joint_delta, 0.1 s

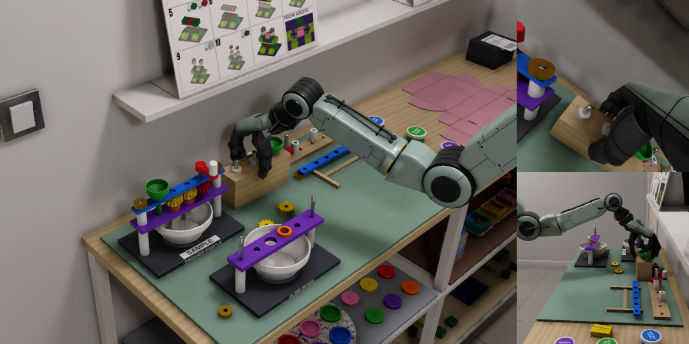R joints 1 27 82 -10 -72 16, 765 -28 92, 3 -1 -100, 96 -29 3, 54, tips 19 20 149, 31 93 150, 8 93 150, -13 49 73. Torso joints 724. Base. Camera 115 1134 1000, 39 -72 -57, -87 -49 3

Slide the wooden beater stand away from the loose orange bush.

R495480535499482501485t501523496i499486498m499487497r500501498 B500500500
